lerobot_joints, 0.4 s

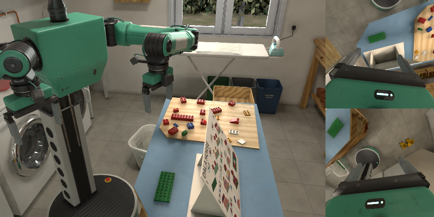R joints 123 74 -107 122 -74 98 -132, 444 -369 412, 0 0 -100, 0 -100 0, 110. L joints 90 17 -77 91 -89 103 -105, 578 3 379, 0 0 -100, 0 100 0, 110. Torso joints 780. Base. Camera 1109 -640 840, -54 67 -50, 79 62 -2
{"right_j1.pos": 123.3, "right_j2.pos": 73.6, "right_j3.pos": -107.2, "right_j4.pos": 122.2, "right_j5.pos": -74.3, "right_j6.pos": 97.6, "right_j7.pos": -131.8, "right_grip.pos": 100, "left_j1.pos": 90.4, "left_j2.pos": 16.7, "left_j3.pos": -77.3, "left_j4.pos": 91.2, "left_j5.pos": -89.5, "left_j6.pos": 102.8, "left_j7.pos": -105.4, "left_grip.pos": 100, "t1.pos": 780.0, "forward.pos": 0.0, "left.pos": 0.0, "turn_left.pos": 0.0}

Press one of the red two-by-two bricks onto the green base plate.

{"right_j1.pos": 123.3, "right_j2.pos": 73.7, "right_j3.pos": -107.2, "right_j4.pos": 122.2, "right_j5.pos": -74.4, "right_j6.pos": 97.7, "right_j7.pos": -131.9, "right_grip.pos": 100, "left_j1.pos": 90.4, "left_j2.pos": 16.6, "left_j3.pos": -77.4, "left_j4.pos": 91.1, "left_j5.pos": -89.5, "left_j6.pos": 102.8, "left_j7.pos": -105.4, "left_grip.pos": 100, "t1.pos": 780.0, "forward.pos": -5.3, "left.pos": 54.6, "turn_left.pos": -5.5}
